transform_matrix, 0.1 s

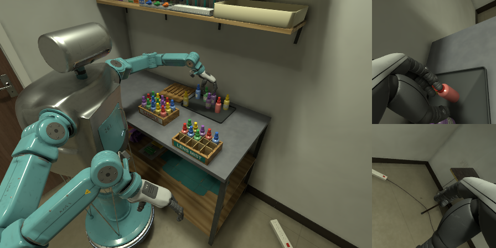R 438 -348 201, 0 0 -100, 100 0 0, 96, tips 15 -12 123, 21 106 124, 4 106 125. L 545 446 162, 0 -1 -100, -99 -13 0, 27, tips 15 -26 125, 24 -68 126, 6 -68 126. Base. Camera 548 -621 752, -10 78 -62, 99 14 1
right matrix: -0.002 1.000 0.000 0.438 1.000 0.002 0.002 -0.348 0.002 0.000 -1.000 0.201; gripper: 0.096; thumb: 0.015 -0.012 0.123; index: 0.021 0.106 0.124; middle: 0.004 0.106 0.125
left matrix: 0.134 -0.991 0.004 0.545 -0.991 -0.134 -0.006 0.446 0.006 -0.003 -1.000 0.162; gripper: 0.027; thumb: 0.015 -0.026 0.125; index: 0.024 -0.068 0.126; middle: 0.006 -0.068 0.126
base: 0.000 0.000 0.000

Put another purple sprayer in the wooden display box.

right matrix: -0.002 1.000 -0.001 0.438 1.000 0.002 0.002 -0.349 0.002 -0.001 -1.000 0.200
left matrix: 0.310 -0.951 0.002 0.551 -0.951 -0.310 0.001 0.501 0.000 -0.002 -1.000 0.149; thumb: 0.015 -0.026 0.124
